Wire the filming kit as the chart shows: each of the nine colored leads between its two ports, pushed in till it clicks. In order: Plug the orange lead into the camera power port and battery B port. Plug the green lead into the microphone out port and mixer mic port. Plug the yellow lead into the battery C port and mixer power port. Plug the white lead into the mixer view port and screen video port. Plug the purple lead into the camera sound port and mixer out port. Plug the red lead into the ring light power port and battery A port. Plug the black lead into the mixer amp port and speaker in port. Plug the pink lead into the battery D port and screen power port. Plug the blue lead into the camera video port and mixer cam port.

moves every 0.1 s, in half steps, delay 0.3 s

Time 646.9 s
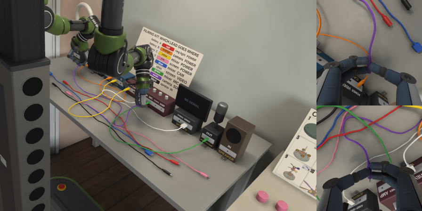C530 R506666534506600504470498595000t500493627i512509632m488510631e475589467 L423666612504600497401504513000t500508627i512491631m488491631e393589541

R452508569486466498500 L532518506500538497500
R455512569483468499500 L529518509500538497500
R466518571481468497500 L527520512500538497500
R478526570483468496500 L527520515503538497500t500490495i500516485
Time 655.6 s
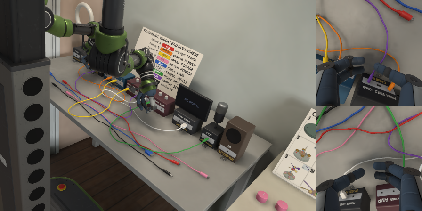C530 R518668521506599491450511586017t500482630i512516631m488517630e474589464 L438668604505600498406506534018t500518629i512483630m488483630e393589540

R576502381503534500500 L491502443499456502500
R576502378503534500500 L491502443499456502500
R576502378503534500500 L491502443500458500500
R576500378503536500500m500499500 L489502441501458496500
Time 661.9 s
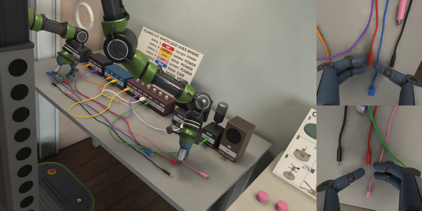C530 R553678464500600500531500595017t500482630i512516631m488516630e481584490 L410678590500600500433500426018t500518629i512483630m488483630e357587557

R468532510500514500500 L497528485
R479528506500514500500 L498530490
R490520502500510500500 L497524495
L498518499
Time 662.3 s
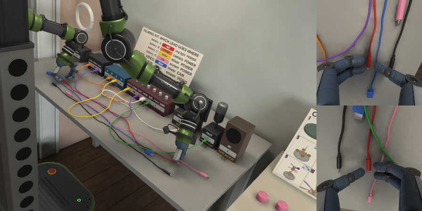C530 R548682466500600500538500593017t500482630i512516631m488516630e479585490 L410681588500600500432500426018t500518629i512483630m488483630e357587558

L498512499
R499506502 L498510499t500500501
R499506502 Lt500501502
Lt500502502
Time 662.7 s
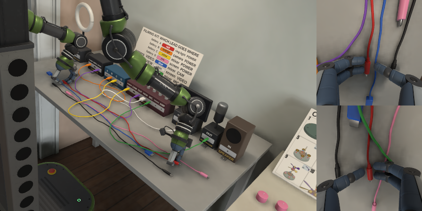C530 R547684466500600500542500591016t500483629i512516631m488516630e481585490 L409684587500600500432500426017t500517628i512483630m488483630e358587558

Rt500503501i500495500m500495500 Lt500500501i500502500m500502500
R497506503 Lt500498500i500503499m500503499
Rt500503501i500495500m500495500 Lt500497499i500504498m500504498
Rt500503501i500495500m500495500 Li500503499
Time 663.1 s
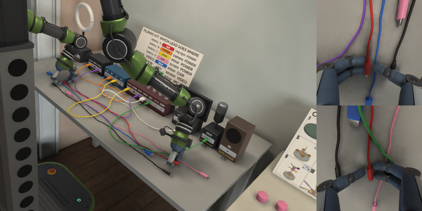C530 R547684466500600500542501591016t500483628i512516631m488516630e481584490 L409684587500600500432500426016t500516627i512483630m488483630e358587558

Rt500498501i500495500m500498500
Rt500499501i500499500m500499500 Lm500502500
Rt500501500i500499499m500498499 Lt500498500i500501500
Rt500504499i500498498m500497498 Lt500498501
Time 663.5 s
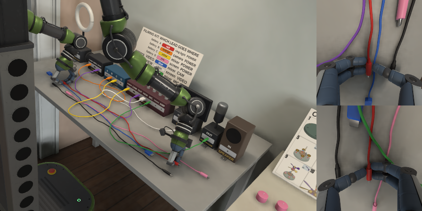C530 R547684466500600500542500591007t500487628i512511631m488511631e481585490 L409685587500600500432500426010t500514626i512487629m488487628e358587558

Rt500505498i500497498m500496498 Li500501500
hold
Li500502500m500501500
Lm500502500
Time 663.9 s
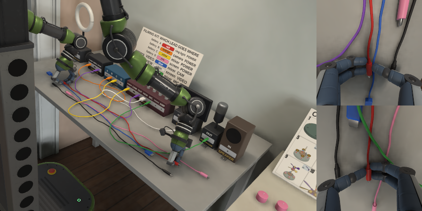C530 R547684466500600500542500591006t500487628i512510630m488510630e481585490 L409685587500600500432500426008t500513626i512487628m488488629e358587558

hold
Lt500498500
hold
R499502502 L502502501
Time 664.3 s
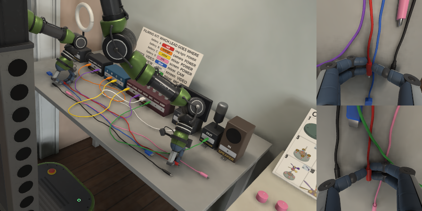C530 R547685466500600500542500591006t500487627i512510630m488510630e481585490 L409685587500600500432500426007t500513626i512488629m488488629e358587558

R499498502 L502498501
hold
R497494500 L499496502i500502500
R497490500 L499492502t500498500
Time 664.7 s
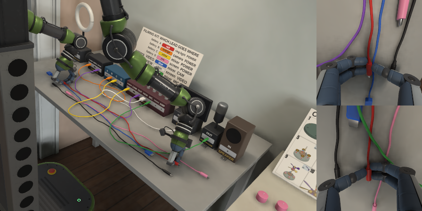C530 R547684466500600500542500591006t500487627i512510630m488510630e481585490 L409685587500600500432500426007t500512626i512488629m488488629e358587558

R497486500 L497486500m500502500
R497480500 L498480499m500503499
R497476500 L497478497t500497499i500503499
R498474499 L497476500
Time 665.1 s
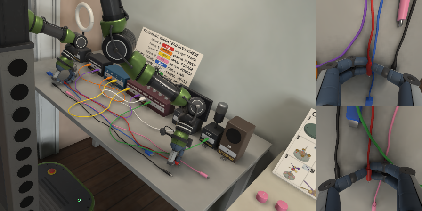C530 R547683466499600500542500591006t500487628i512510630m488510630e480585490 L410683587500600500432500426007t500512627i512488629m488488629e358587558

R498478499 L497480500
Lm500503499
hold
hold
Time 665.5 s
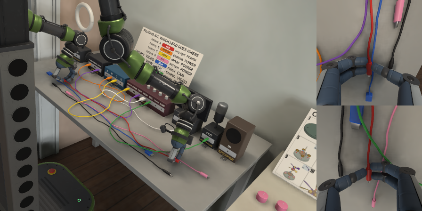C530 R547679466500600500542500591006t500487628i512510630m488510630e478586491 L409680587500600500432500426006t500512627i512489630m488489630e356587557

hold
R492490509500494500500t500507496i500494497m500494497 L496496505500508500500t500494497i500505497m500506497
R482480521501488498500t500511493i500491495m500491495 L494492510502516501500t500490494i500508496m500509496
R461464546501480498500t500511493 L492482522504524498500t500490494
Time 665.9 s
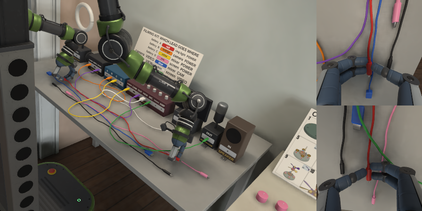C530 R547679466500600500542500591006t500487628i512510630m488510630e477586491 L409679587500600500432500426006t500512627i512489630m488489630e356587557

R443452567503478500500m500491495 L487476531507530495500t500490494i500509496m500509495
R429450584502474501500 L483472538508532494500
R424456593502474501500t500510495 L482472543509534495500
R420468598502474501500 L483472545508534496500m500510495
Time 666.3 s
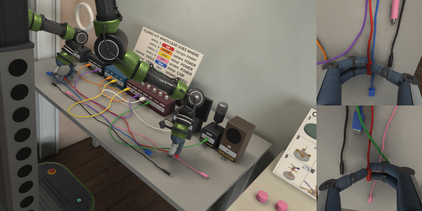C530 R542674472500600501533500594004t500489626i512509630m488510630e467588493 L409677590501600502424502435004t500510626i512489630m488489630e355587556

R419478599503474500500 L484474547507534498500
R419488599503474500500 L485476545506534500500
R419494599504474501500 L484478547506534502500
R421496601503472503500 L484480547503534505500
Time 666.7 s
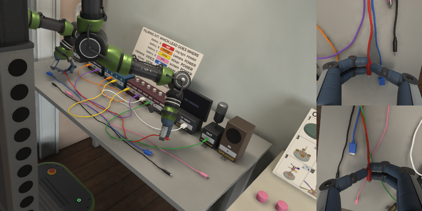C530 R529668489499600501518499598004t500489627i512509630m488510630e451589493 L406672598505600506413507451003t500510626i512490630m488489630e354586554

R419498602503474503500 L484482550502534510500
R419498602503474503500 L486484551501532511500
R418498601504474501500 L486486551500530513500
R418498601504474501500 L486490551498530514500
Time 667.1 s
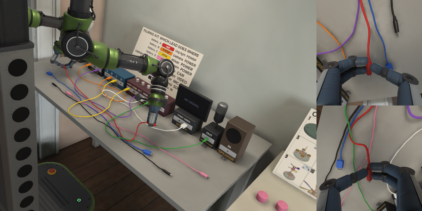C530 R518667504499600501505499600004t500489627i512509630m488510630e442588488 L404669605504600506406506467003t500510626i512490630m488489630e356586554

R419498602504472501500 L486492551497528516500
R419498602503472503500 L485494552498528514500
R419498602503474503500 L485494552499528510500
R419498602503474503500 L483496551501530508500
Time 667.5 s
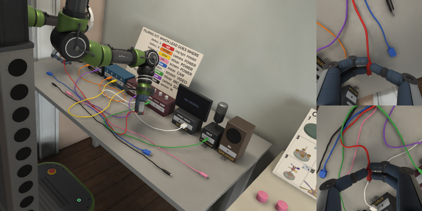C530 R504667521499600502489498599004t500489627i512509630m488510630e442587482 L402667613498600505401499485003t500510626i512490630m488489630e360587557

R419498602503474503500 L483498551502532507500
R419498602503474503500 L483498551502532504500
R418498601503474503500 L483500551502532504500
R419498602504474501500 L483502551502532504500
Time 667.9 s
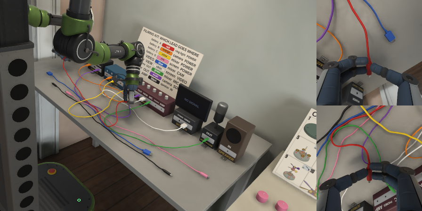C530 R491666538498600502474497596004t500489627i512509630m488510630e448588482 L399666622493600505400493502003t500510626i512490630m488489630e364588559

R418496604506472502500 L484504550502532504500
R418496604506472502500 L484504550503532503500
R418496601505472504500 L484506550503532503500
R419498602502474501500 L487510549503532503500
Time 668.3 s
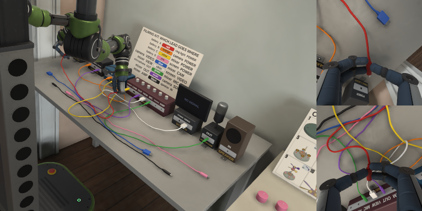C530 R476666557497600504457496590004t500489627i512509630m488510630e453589489 L396667633492599507403490523003t500510626i512490630m488489630e366588560

R419500602499474502500 L490512549502534504500
R419504602500476500500 L494518547502534504500
R421506601502474501500 L500520547502532504500
R423512600503474503500 L508526543503532503500
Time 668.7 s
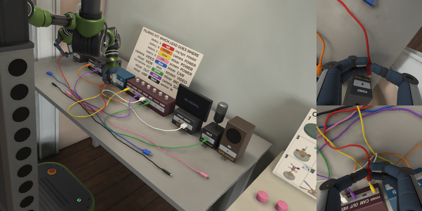C530 R464666573496600504445494583004t500489627i512509630m488510630e454588504 L394668640492599509408489539003t500510626i512490630m488489630e368588561

R433520601503474503500 L513528537503532503500
R458530593502474501500 L517528533503532503500
R484538581502474501500 L518524528502532504500
R507538563502476501500 L516518521500528503500
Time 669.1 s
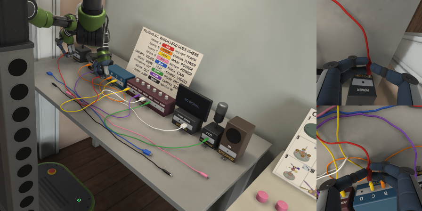C530 R450668592495600504432494573004t500489627i512509630m488510630e450584522 L395673649492599512419486557003t500510626i512490630m488489630e370589565

R520532548502480501500 L514512517500526503500
R521520531503486500500 L511506512502516501500
R517510520 L508502506
R511504512 L506500502
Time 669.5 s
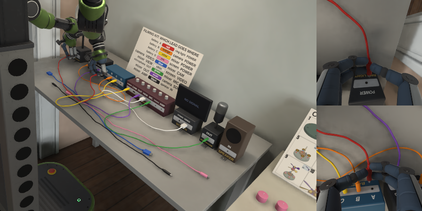C530 R448674604494600503423494564004t500489627i512509630m488510630e448577538 L397676654492599513429485569003t500510626i512490630m488489630e372589568

R508502506 L504500501
L504500501
hold
R501498498
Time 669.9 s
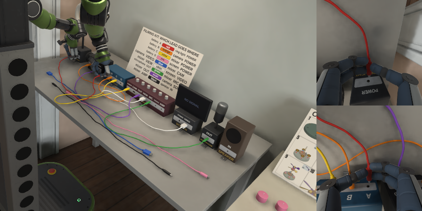C530 R451676608494600503420493560004t500489627i512509630m488510630e448574543 L398677655492599514433484573003t500510626i512490630m488489630e372589568

hold
hold
hold
hold
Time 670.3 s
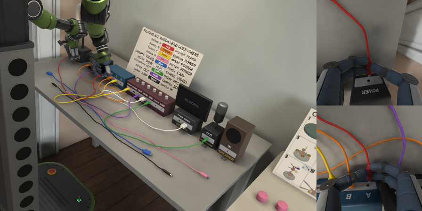C530 R451676608494600504420493560004t500489627i512509630m488510630e448574544 L399677656492599514433484573003t500510626i512490630m488489630e373589569

hold
R501500496 L501496498
L503496497
hold
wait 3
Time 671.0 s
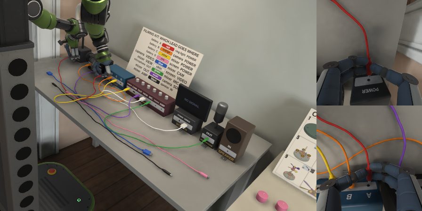C530 R451676608494600504420493560004t500489627i512509630m488510630e448574543 L399677656492599514433484573003t500510626i512490630m488489630e373589569

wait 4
R506498500499502502500 L503500503
R510500503497504503500 L508500506
R513500506 L511500509500498500500
R514500509 L512498510
R512498510 L511498509
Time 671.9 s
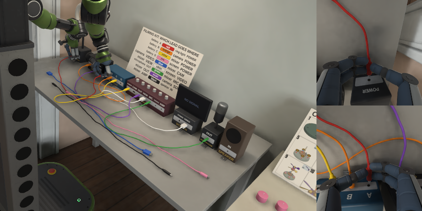C530 R452676608494600503421493561004t500489627i512509630m488510630e449573545 L400677656492599514433484573003t500510626i512490630m488489630e373589570

R511498509 L511494509
R509496508 L511492509
R512496510 L511490512
R512496513 L514490514
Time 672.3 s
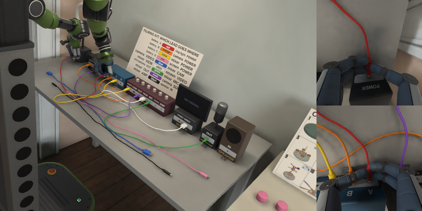C530 R454677610493600502421493561004t500489627i512509630m488510630e449571549 L401677658492599514433484572003t500510626i512490630m488489631e375589572

R516494516 L516490516
R517494517 L519492518
R519494518 L519492518
R516494516 L519492518
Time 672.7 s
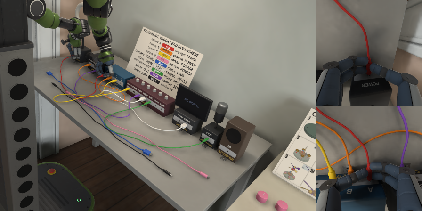C530 R455677611493600502421493561004t500489627i512510630m488510631e450568552 L402676659491599513433484572003t500509626i512490630m488489631e376588573

hold
R508494509 L508496509
R505496504i500490494m500489494 L503498503
R500498500 L500500500
